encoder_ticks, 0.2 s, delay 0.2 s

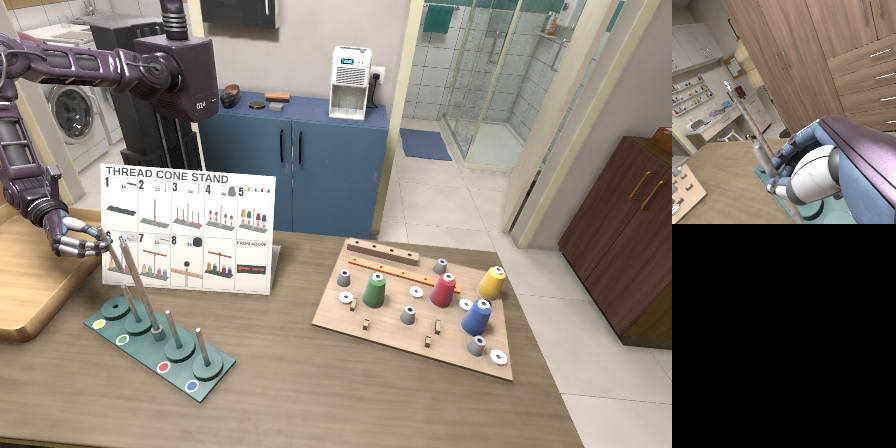R joints 36 115 -101 99 -93 -46 -89, 294 -548 1030, 83 41 -38, 45 -90 2, 5, tips 13 31 105, 20 49 105, 5 47 105, -8 35 48, -18 35 44. Torso joints 702. Base. Camera 882 -879 1516, -25 75 -61, 93 36 7
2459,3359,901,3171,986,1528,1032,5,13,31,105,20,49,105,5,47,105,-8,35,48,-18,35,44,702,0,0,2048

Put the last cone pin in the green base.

2459,3360,898,3171,984,1525,1033,0,13,39,102,19,46,104,5,43,103,-8,35,48,-18,35,44,702,0,0,2047
